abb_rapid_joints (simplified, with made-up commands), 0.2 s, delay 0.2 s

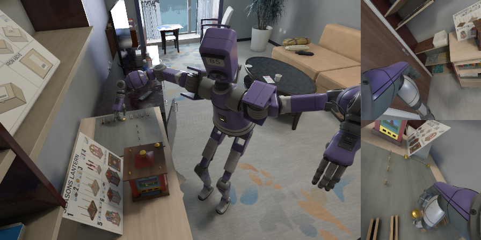R joints 141 102 -126 67 122 -61 -67, 336 -633 50, -4 -1 -100, 93 36 -4, 39, tips 15 20 124, 24 74 125, 7 74 125, -10 40 66. L joints 92 121 -37 106 115 -78 -4, 301 500 367, 0 0 -100, -100 0 0, 96, tips 15 12 123, 21 -106 124, 4 -106 125, -13 -107 122. Torso joints 423. Base. Camera 860 422 893, -57 -53 -63, -66 75 -4
T_ROB_R: MoveAbsJ [141.4,102.2,-125.6,66.8,122.2,-60.6,-67.1], v10, fine, tool0;
T_ROB_R: g_MoveTo 38.5;
T_ROB_R: Set_thumb [15.2,20.1,124.0];
T_ROB_R: Set_index [24.1,73.7,125.1];
T_ROB_R: Set_middle [6.8,73.6,124.7];
T_ROB_R: Set_ring [-9.8,40.3,65.6];
T_ROB_L: MoveAbsJ [91.9,121.3,-37.2,105.8,115.4,-78.3,-4.3], v10, fine, tool0;
T_ROB_L: g_MoveTo 96.0;
T_ROB_L: Set_thumb [15.0,12.0,123.1];
T_ROB_L: Set_index [21.1,-105.7,124.2];
T_ROB_L: Set_middle [4.0,-106.2,125.3];
T_ROB_L: Set_ring [-12.5,-106.9,121.5];
Set_torso [422.5];
Set_base [0.0,0.0,0.0];

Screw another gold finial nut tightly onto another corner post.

T_ROB_R: MoveAbsJ [139.8,100.6,-130.2,65.4,127.9,-56.6,-70.9], v100, fine, tool0;
T_ROB_R: Set_thumb [15.3,19.9,124.0];
T_ROB_R: Set_ring [-9.8,40.4,65.3];
T_ROB_L: MoveAbsJ [91.9,121.3,-37.0,105.7,115.4,-78.4,-4.3], v10, fine, tool0;
Set_base [0.1,-0.1,0.0];
